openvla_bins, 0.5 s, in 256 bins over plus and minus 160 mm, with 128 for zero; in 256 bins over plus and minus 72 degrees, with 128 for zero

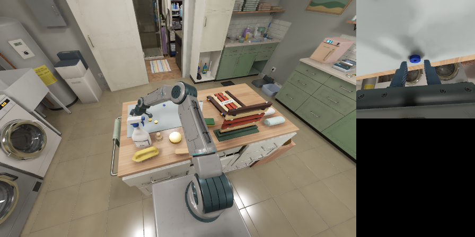R -355 20 914, -60 55 59, 2 74 -67, 34. Base. Head -14 48. Camera 726, 0 -67 -74

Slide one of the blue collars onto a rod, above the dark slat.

127 132 132 128 128 128 29 128 128 128 128 128
